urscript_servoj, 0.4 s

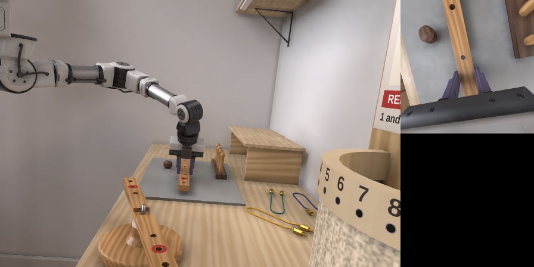R joints -21 95 105 98 100 90 -138, 745 -169 36, 17 30 -94, 87 -49 0, 31. Torso joints 632. Base. Camera 247 -1033 331, 53 83 -16, 85 -52 9
servoj([-0.3601, 1.6645, 1.8253, 1.7082, 1.7511, 1.5628, -2.4168])
rq_move(182)
set_torso([0.632])
set_base([0.000, 0.000, 0.0000])

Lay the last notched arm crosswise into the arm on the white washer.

servoj([-0.3626, 1.7043, 1.7892, 1.7131, 1.7118, 1.5998, -2.4038])
rq_move(209)
